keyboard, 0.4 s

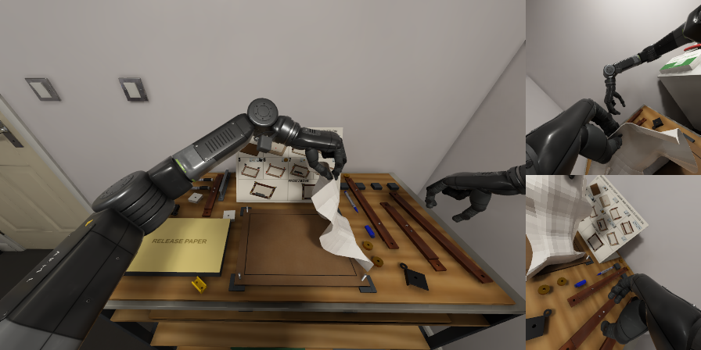R 476 345 318, 0 100 0, -44 0 90, 40, tips 15 19 125, 24 74 126, 6 74 125, -10 40 66, -22 39 60. L 175 251 349, 48 87 -11, -85 49 19, 0, tips 15 -35 123, 23 -46 123, 6 -44 123, -10 -43 56, -22 -41 51. Base. Head 0 30. Camera 530, 0 59 81, 100 0 0

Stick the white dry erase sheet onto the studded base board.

L> a4 s1 q2
